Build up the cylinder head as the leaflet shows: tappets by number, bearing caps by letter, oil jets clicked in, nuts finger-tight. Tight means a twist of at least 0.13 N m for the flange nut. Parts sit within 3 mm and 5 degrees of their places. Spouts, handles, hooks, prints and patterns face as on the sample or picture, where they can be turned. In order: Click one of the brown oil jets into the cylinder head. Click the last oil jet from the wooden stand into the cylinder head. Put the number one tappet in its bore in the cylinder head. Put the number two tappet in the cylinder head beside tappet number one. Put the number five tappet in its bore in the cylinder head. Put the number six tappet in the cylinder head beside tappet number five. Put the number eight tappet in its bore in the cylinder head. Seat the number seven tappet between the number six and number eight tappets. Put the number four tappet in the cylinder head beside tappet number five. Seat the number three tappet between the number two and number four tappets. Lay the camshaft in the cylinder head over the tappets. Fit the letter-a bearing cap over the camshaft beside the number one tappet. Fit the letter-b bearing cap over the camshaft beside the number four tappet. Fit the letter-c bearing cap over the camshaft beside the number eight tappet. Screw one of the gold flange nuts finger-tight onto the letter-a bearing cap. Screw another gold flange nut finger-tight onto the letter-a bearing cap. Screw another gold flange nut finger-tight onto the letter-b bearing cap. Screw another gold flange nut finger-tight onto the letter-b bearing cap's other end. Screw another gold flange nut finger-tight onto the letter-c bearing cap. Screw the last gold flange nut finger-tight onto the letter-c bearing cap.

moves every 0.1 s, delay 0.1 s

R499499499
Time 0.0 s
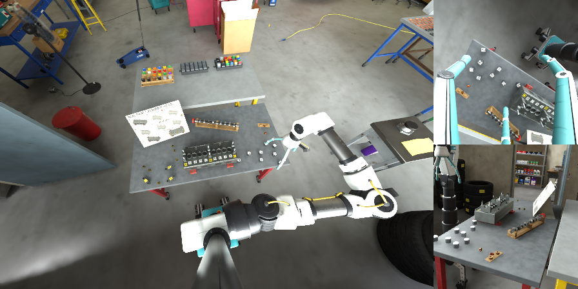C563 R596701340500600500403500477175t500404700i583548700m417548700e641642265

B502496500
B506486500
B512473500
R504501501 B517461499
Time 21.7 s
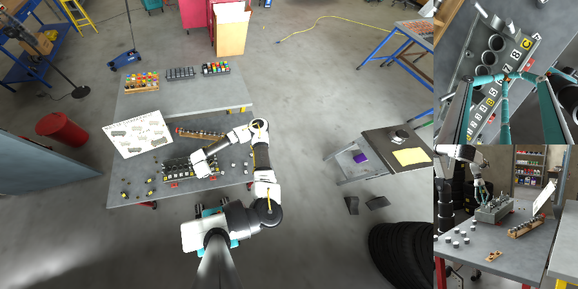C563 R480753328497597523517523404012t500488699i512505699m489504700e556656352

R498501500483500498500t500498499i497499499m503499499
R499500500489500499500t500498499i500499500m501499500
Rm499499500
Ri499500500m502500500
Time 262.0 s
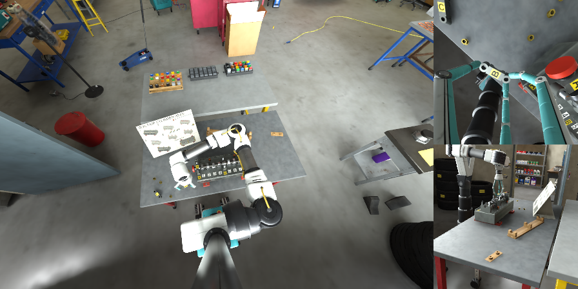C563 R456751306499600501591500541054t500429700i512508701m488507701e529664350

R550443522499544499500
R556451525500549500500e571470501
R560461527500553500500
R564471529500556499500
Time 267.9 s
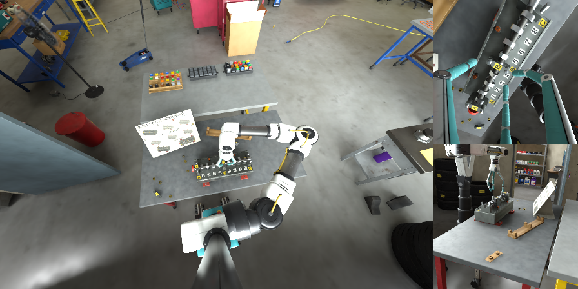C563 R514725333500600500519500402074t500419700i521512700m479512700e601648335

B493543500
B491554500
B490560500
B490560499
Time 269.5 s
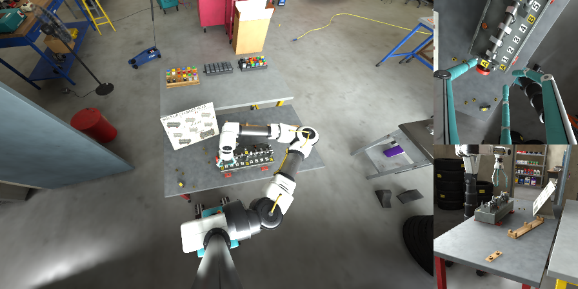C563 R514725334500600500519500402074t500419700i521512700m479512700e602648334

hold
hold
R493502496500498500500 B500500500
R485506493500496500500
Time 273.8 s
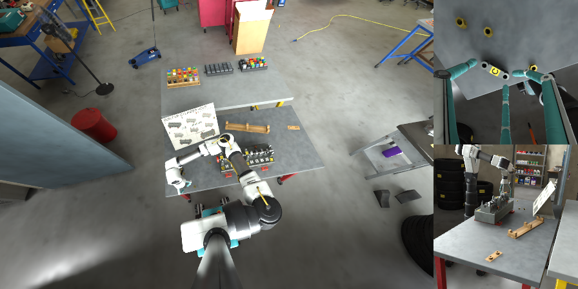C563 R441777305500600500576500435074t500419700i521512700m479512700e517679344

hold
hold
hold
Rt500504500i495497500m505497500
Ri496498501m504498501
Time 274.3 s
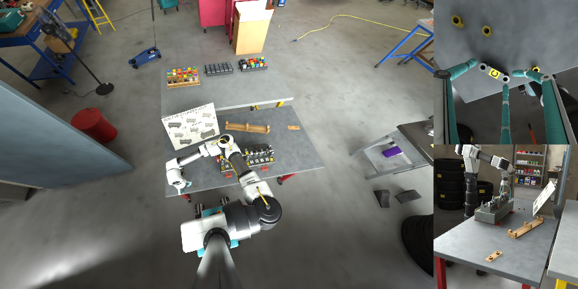C563 R441779305500600500576500435074t500419700i521512700m479512700e517681343

Rt500504500i496498501m504498501
Rt500504500i495497500m505497500
Rt500504500i494497499m506497499
Rt500504500i494497499m506496499
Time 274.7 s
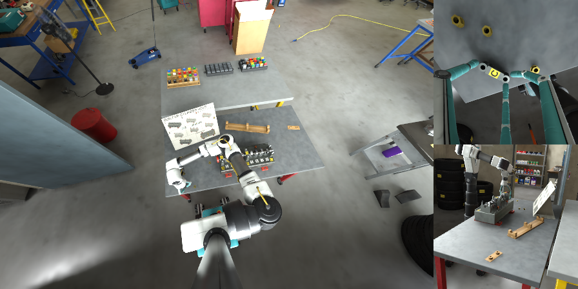C563 R441779305500600500576500435063t500424700i516509701m484509701e517681343

Rt500503500i494497499m506497499
Rt500504500i494497499m506496499
Rt500505500i494497499m507496498
Rt500506500i493496498m508496497
Rt500507501i492496498m509496497
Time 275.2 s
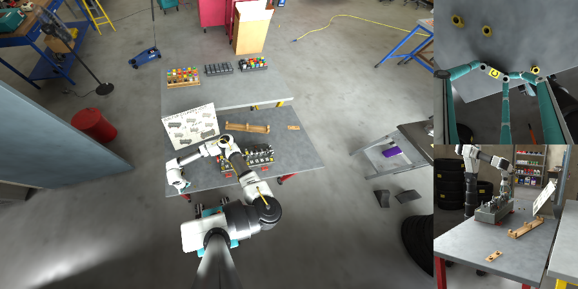C563 R441779305500600500576500435055t500427699i512507701m488507701e517680344

Rt500508501i491496497
Rt500509501
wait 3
R500500498
hold
hold
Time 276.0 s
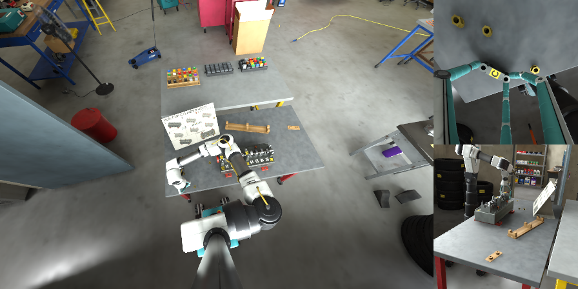C563 R441779305500600500576500435054t500428699i512507701m488508701e517680344

R501496499
R503490500500501500500
R509481503500502500500
R518473506500503500500
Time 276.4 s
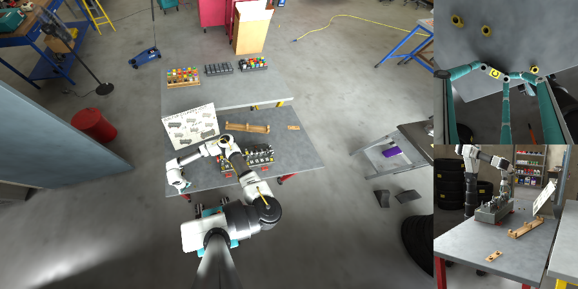C563 R442778305500600500576500435054t500428699i512508701m488508701e517680344

R533465511500504500500
R545460515500505500500
R556458518500506500500
R563458520500507499500
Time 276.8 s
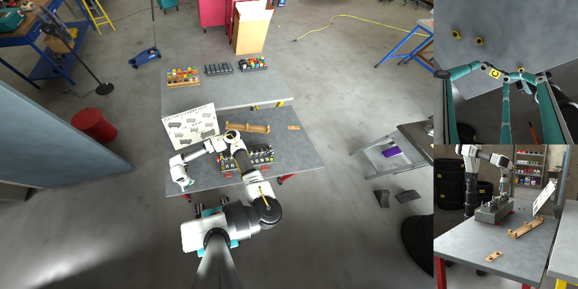C563 R451768308499600500573500432054t500428699i512508701m488508701e527674348

R567458521500508499500
R567458521500508499500e576468504
R568459521500508499500e580466498
R567459521500508499500
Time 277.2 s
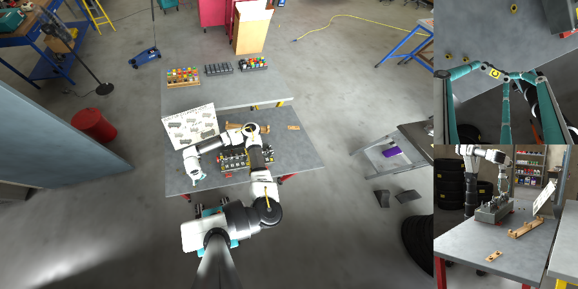C563 R472755315499600500567501426054t500428699i512508701m488508701e551664352

R567459521500508499500
R567459521500508499500
R567460521500508499500
R568462521500508499500
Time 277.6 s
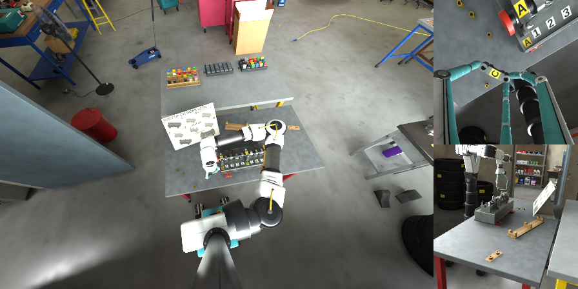C563 R494741323499600500560501420054t500428699i512508701m488508701e578654348

R569467521500508499500
R571474522500509499500
R573482523500509499500e575495438
R574489524500509499500
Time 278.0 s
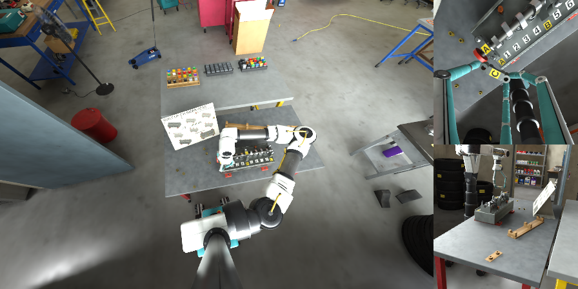C563 R517730330499600500552500415054t500428699i512508701m488508701e605649333

R575494524500509499500
R576497524500509499500
R577498524500509499500
R577499524501509499500
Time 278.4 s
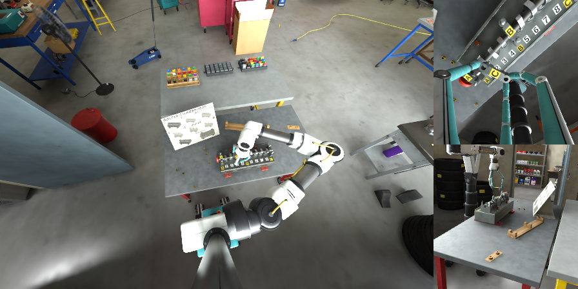C563 R541727339500600500543500410054t500428699i512508701m488508701e625650312

R578499524501509499500
R578499524501509499500
R577498525500509499500
R577499524500509499500
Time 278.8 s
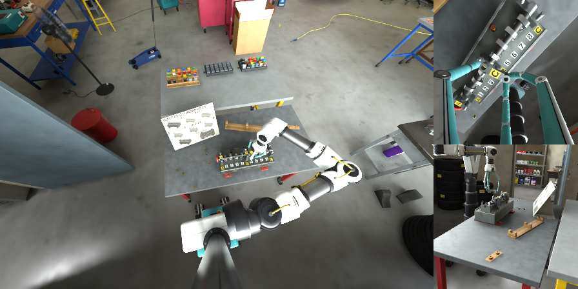C563 R567727347500600500533500406054t500428699i512508701m488508701e636653292

R573500523500509499500
R568502521501509499500
R556504517501507499500
R544506513501505499500
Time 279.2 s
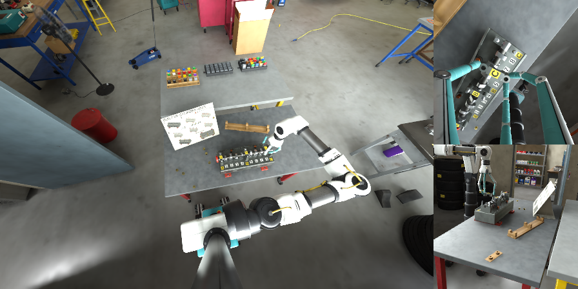C563 R591728356500600499523499403054t500428699i512508701m488508701e639654281

R527506508501503499500
R515506504
R505504501
hold
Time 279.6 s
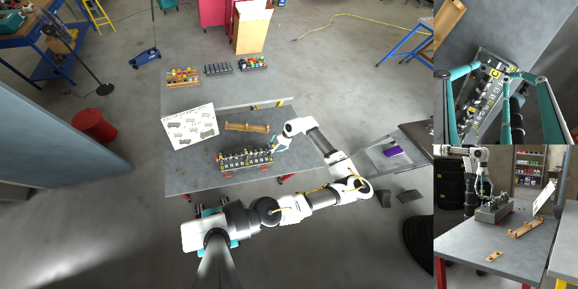C563 R603730359500600500519500402054t500428699i512508701m488508701e640654278

hold
hold
hold
hold
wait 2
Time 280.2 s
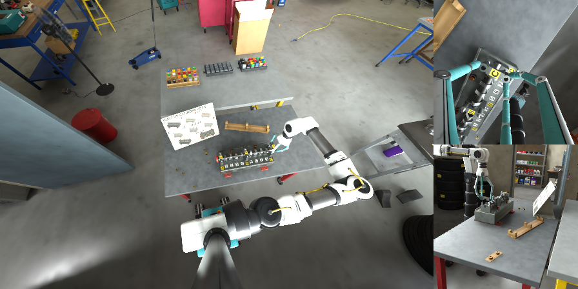C563 R604731360500600500518500402054t500428699i512508701m488508701e640654278

hold
R498497499
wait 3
R498500499500501500500
R498503500
R498508500500502500500
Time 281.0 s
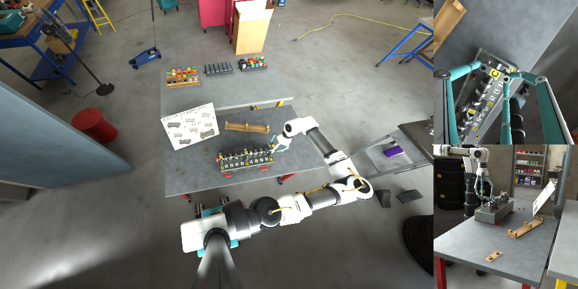C563 R603731360500600500518500402054t500428699i512508701m488508701e640654278

R498511501
R498515500
R498517499
R499519498
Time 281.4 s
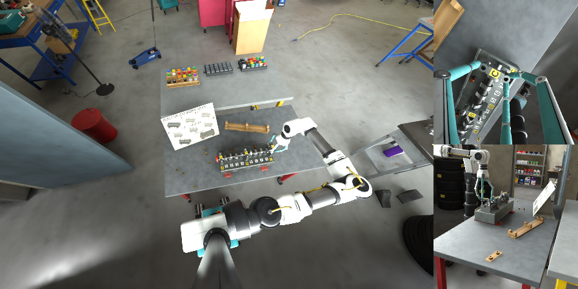C563 R603734361500600500517500401054t500428699i512508701m488508701e639654279

R499518499
R499514499
R499509499
hold
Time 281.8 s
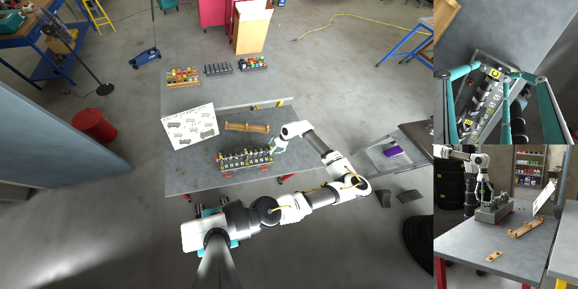C563 R603741361500600500516500401054t500428699i512508701m488508701e639655280

R499501499
hold
hold
hold
Rt500494500i504502499m496502499
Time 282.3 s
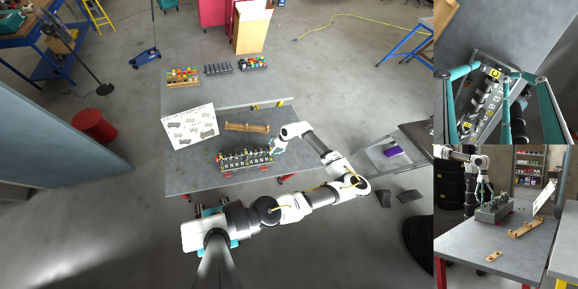C563 R603742361500600500516500401054t500428699i512508701m488508701e639655280

Rt500493499i503502499
Rt500492499i503502499
Rt500495500i505503500m495503500
Rt500498501i506503500m494503500
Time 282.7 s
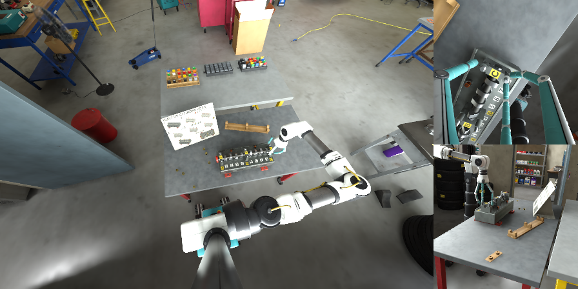C563 R603742361500600500517500401064t500421699i515509700m485510700e639655280

Rt500499501
hold
hold
Rt500501500
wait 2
R499494498t500505500i497498500m503498500
R499489498t500510500
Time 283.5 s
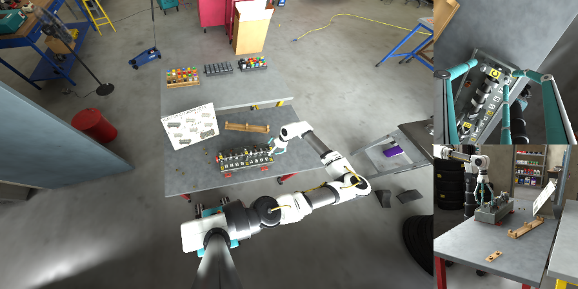C563 R603742361500600500516500401073t500420700i521512700m479513700e639655280

R498477499t500512500
R496466499t500512500
R489458498500496500500t500512500
R479456497500492500500t500512500
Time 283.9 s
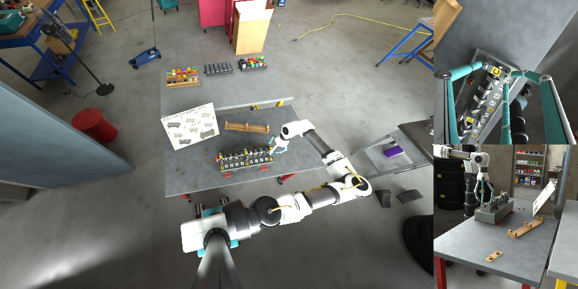C563 R603737361500600500516500401060t500433700i518510700m482511700e639654280

R463462497500485500500t500512500
R449471497500480500500t500512500
R434482496499474500500t500512500
R425491495499470500500t500512500
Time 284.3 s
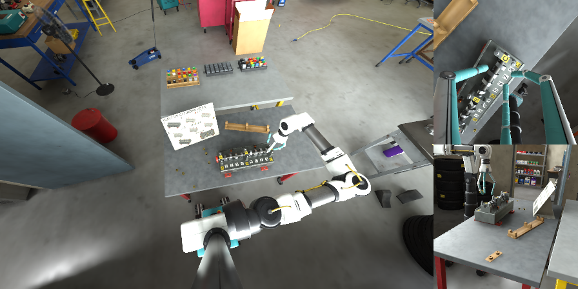C563 R593724360500600501530501405049t500449700i518510700m482511700e638654284

R420496495500468500500t500512500
R419498494500467500500t500512500
R418498494500467500500t500512500
R418499494500467501500t500512500e469494554
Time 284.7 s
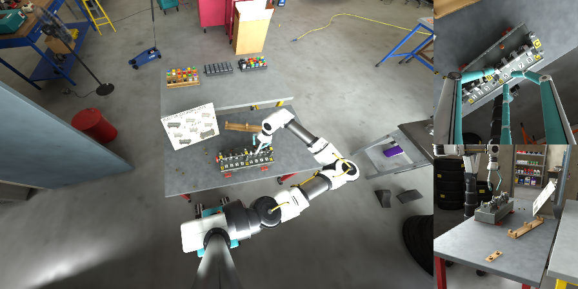C563 R568722359501600500561500421039t500464700i518510700m482511700e633653299

R418499494500467501500t500502499i499499499m501499499e463493555
R419499495500467501500t500503499i494496498m507496498e458492554
R419499494500467500500t500503500i500500499m500500499
R419499494500467500500t500503501i502501501m498501501
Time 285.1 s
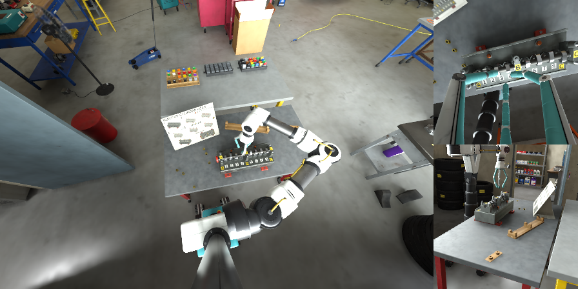C563 R542722358500600500586500449030t500473699i516509699m484509699e620651318

R418500494500467501500t500503501m496502501
R419501494500467501500t500502499i498499499m502499499
R420506494500468501500t500508498i490494497m510494497
R424511495500470501500t500502500i501500500m499500500e436503535
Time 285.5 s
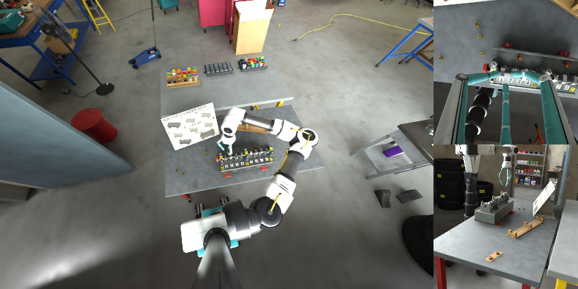C563 R515723356500600500599500485029t500477700i517510700m483510699e601651336

R433522495500474501500
R445531496500478501500i506504502
R462542496501484501500
R476551497501490501500
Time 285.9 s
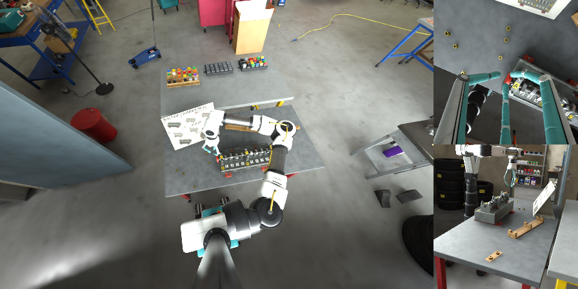C563 R493728355500600499599500517027t500480699i517510699m483510699e581652346

R489558498
R495561498500498500500
R499562499
R499559499
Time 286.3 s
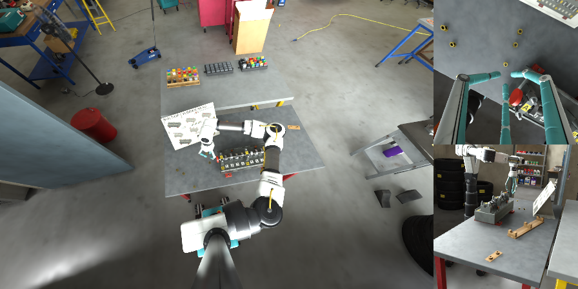C563 R487746354500600500597500525028t500480699i518510700m482510699e575662348

R499552498
R500542498e497519497
R500530498
R499519499
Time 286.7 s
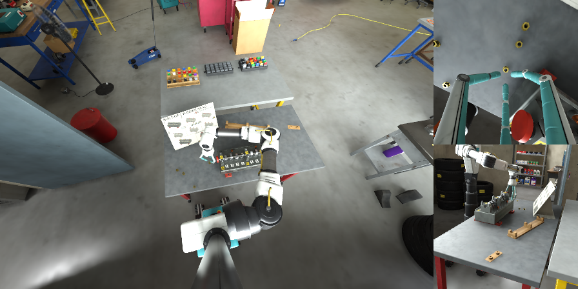C563 R487765354500600499597500526028t500480699i518510700m482510699e573671347

R499510499
hold
hold
hold
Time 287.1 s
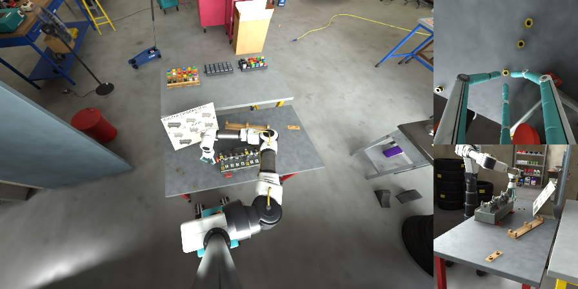C563 R487770354500600500597500526028t500480699i518510700m482510699e572673347

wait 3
R499505499
R499511499
R499521499
R499525499
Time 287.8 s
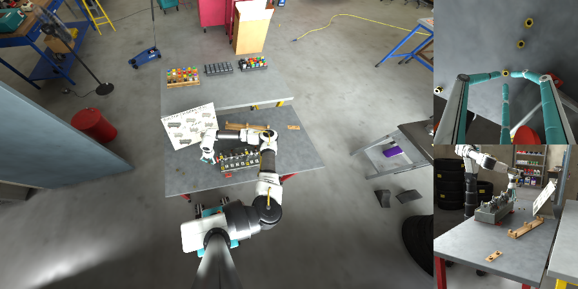C563 R487772354500600500597500525028t500480699i518510700m482510699e572674347

R500523499
R500516499
hold
R499503499
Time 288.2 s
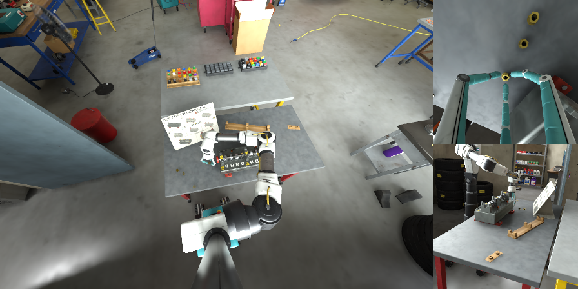C563 R487779354500600499597500526028t500480699i518510700m482510699e571678346

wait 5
R500499499
hold
hold
Rt500505500i495497500m504498500
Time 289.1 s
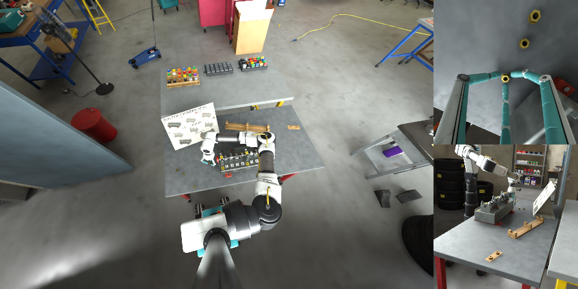C563 R487780354500600500597500526028t500480699i518510700m482510699e570679346

hold
Rt500505500i495497500
Rt500505500i495497500m504498500
Rt500505500i495497500
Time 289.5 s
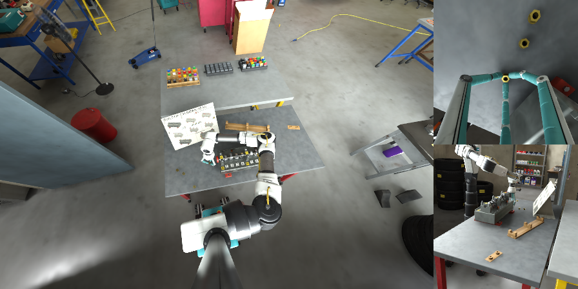C563 R487780354500600500597500526017t500485699i512507700m486508699e571679346

Rt500505500i495497500m504498501
R499495499t500503499i495497498m504498499
R499488499t500508497i489493495m511494496
R499475499t500513494i482489491m517490492
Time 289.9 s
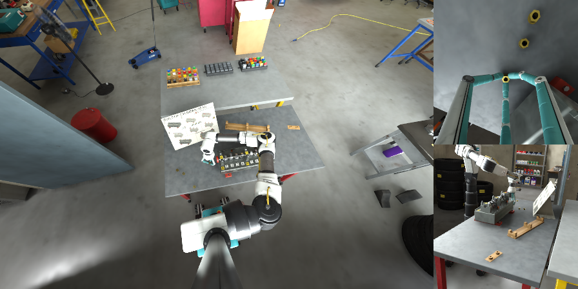C563 R487780354500600500597500526014t500487700i511507700m487507700e571678346

R500462499t500514494m517490492
R500446499t500513495
R500435499
R501428499500495500500t500512496
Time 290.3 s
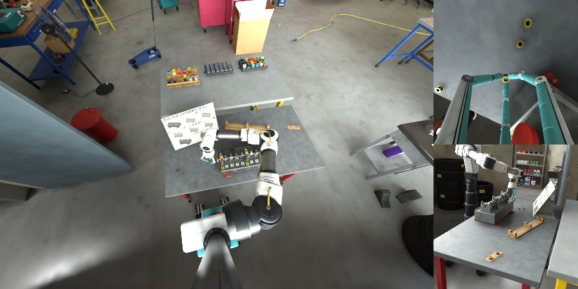C563 R487767355500600500597500525012t500488699i510506700m488507699e572673347

R503428499500489500500e513463501
R507435499500478500500e515466499
R511444499500469499500e514469498
R515458500500458499500e519478495
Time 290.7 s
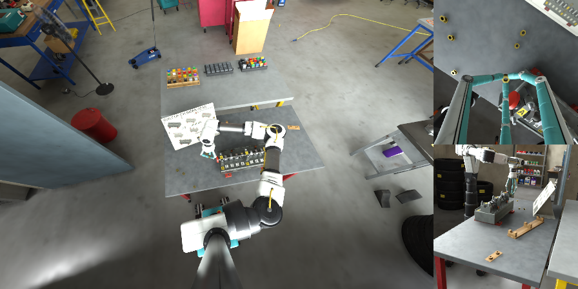C563 R489745355499600500592501540012t500488699i510506700m488507699e576662348

R518468500500450499500e519482494
R520478501500445500500
R520484501500443500500
R520487501500442500500
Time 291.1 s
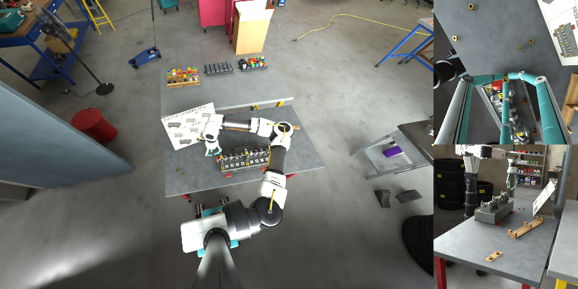C563 R495734355500600500557500582012t500488699i510506700m488507699e582655346

R520488501500442499500
R520490501500442499500
R520491501500442499500
R519494501500445500500e519496490
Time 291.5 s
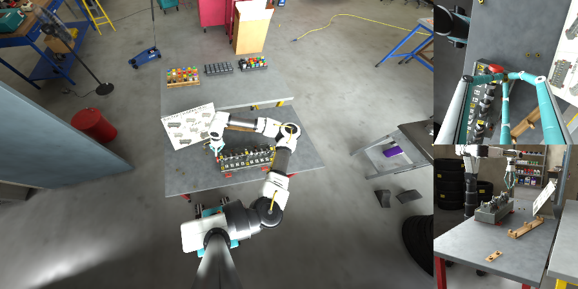C563 R502731356500600500494500600012t500488699i510506700m488507699e588653343

R517497501500450500500
R514501500500458500500
R510505500500468499500
R506507499500480499500
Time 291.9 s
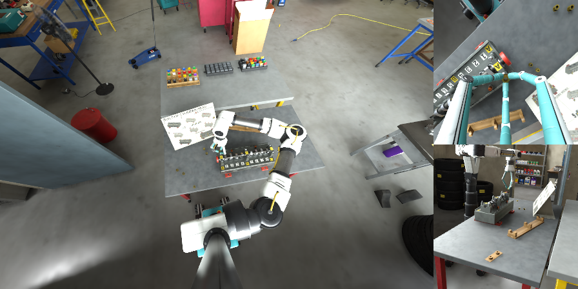C563 R507730357500600500443500582012t500488699i510506700m488507699e594652340

R503507499500489500500
hold
R500502499501498500500
hold
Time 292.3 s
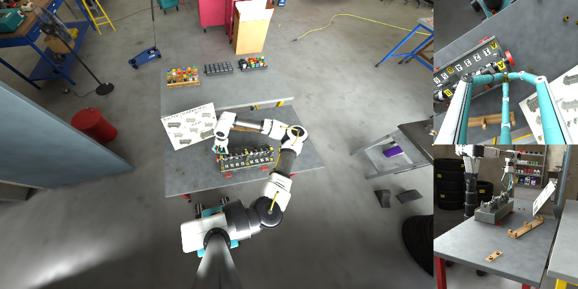C563 R509733357500600500432500573012t500488699i510506700m488507699e595654339

hold
hold
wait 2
R499500499500494500500
R498502498500488500500
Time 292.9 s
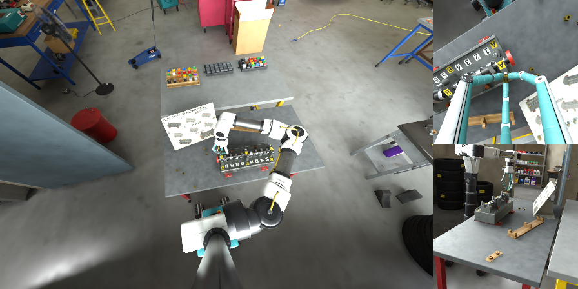C563 R509733357500600501432500573012t500488699i510506700m488507699e595654340

R498505498500483500500
R498508498500482500500
R499509498500486500500
R499509499
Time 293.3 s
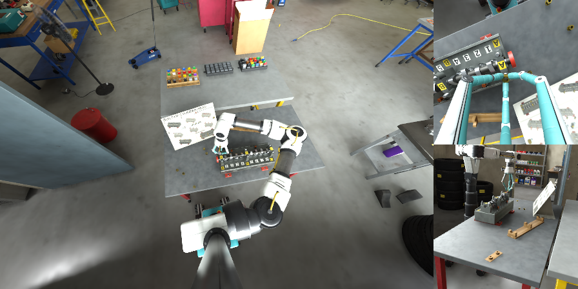C563 R508734357500600500421500561012t500488699i510506700m488507699e595654340

R499507499
R499505499
R499503499500503500500
R499501499500511500500
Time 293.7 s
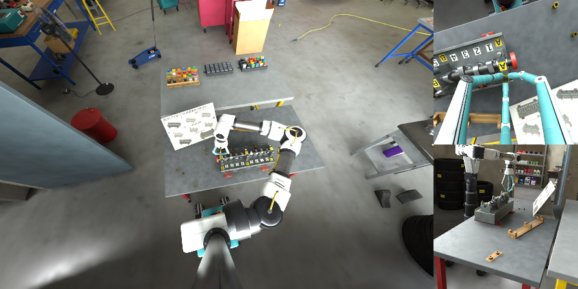C563 R508737357500600500417500556012t500488699i510506700m488506699e595656340

R499500500500531500500e501500499
R499500500500551500500
R499500500500567500500
R499500500500573500500
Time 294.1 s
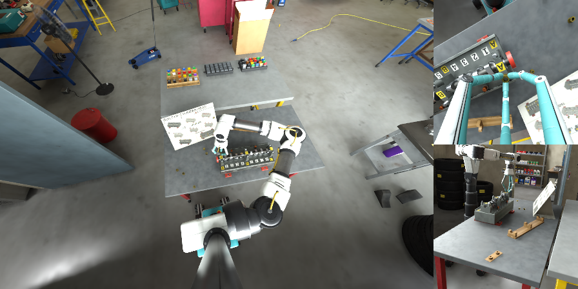C563 R508738357500600500435500576012t500488699i510505699m489507699e595656340

R499500500500575500500e502500499
R499500499500576500500
R499499499500576500500
R499499499500576500500t500512496i482492492
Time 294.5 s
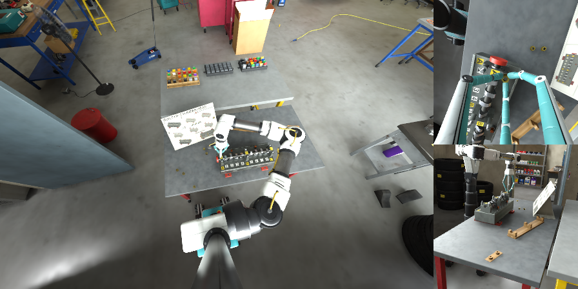C563 R508738357500600500514500599012t500488699i510505699m489506699e594656340

R499500499500576500500
R499500499500576500500
R499499499500576500500e504501498
R499499499500575500500
